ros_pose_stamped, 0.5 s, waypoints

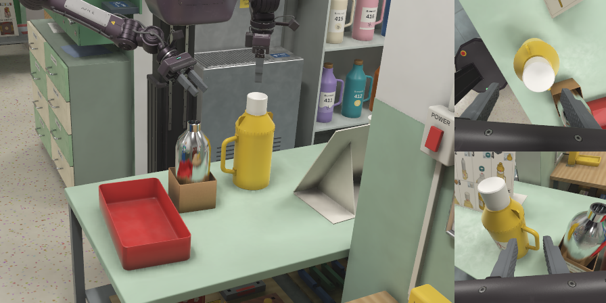R 395 -121 282, 73 41 -54, 49 -87 -1, 34. L 480 27 346, -1 0 -100, 87 -50 -1, 84. Base. Camera 1995 -845 924, -80 42 -43, 44 90 5
right_pose: {position: {x: 0.3948, y: -0.1208, z: 0.2820}, orientation: {x: -0.850, y: -0.220, z: -0.463, w: 0.124}}
right_gripper: {position: 0.0344}
left_pose: {position: {x: 0.4801, y: 0.0272, z: 0.3463}, orientation: {x: -0.866, y: -0.500, z: 0.002, w: 0.002}}
left_gripper: {position: 0.0840}
base: {forward: 0.0000, left: 0.0000, turn_left: 0.000}

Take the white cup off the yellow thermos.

right_pose: {position: {x: 0.3949, y: -0.1215, z: 0.2819}, orientation: {x: -0.850, y: -0.220, z: -0.463, w: 0.124}}
left_pose: {position: {x: 0.4939, y: 0.0215, z: 0.3274}, orientation: {x: -0.825, y: -0.565, z: -0.002, w: -0.001}}
base: {forward: -0.0001, left: 0.0000, turn_left: 0.000}
